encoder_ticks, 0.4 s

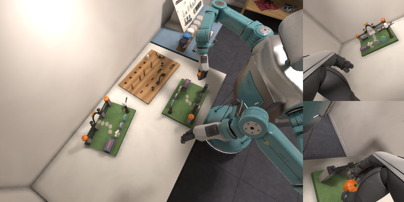R joints 101 63 -83 127 109 -61 -28, 400 -154 151, 1 0 -100, 3 100 1, 25, tips 15 26 124, 22 65 125, 4 66 125. L joints 136 55 -95 106 86 -83 51, 548 257 322, 0 0 -100, -100 0 0, 96, tips 15 12 123, 21 -106 124, 4 -106 125. Torso joints 204. Base. Camera 729 392 941, -2 -45 -89, -100 9 -2
3200,2763,1105,3490,3288,1352,1732,25,15,26,124,22,65,125,4,66,125,3600,2668,967,3249,3026,1103,2633,96,15,12,123,21,-106,124,4,-106,125,204,0,0,2048

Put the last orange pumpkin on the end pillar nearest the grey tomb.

3175,2684,1101,3549,3271,1359,1726,10,16,40,120,21,56,123,4,60,123,3600,2668,967,3249,3026,1103,2633,96,15,12,123,21,-106,124,4,-106,125,204,0,0,2048
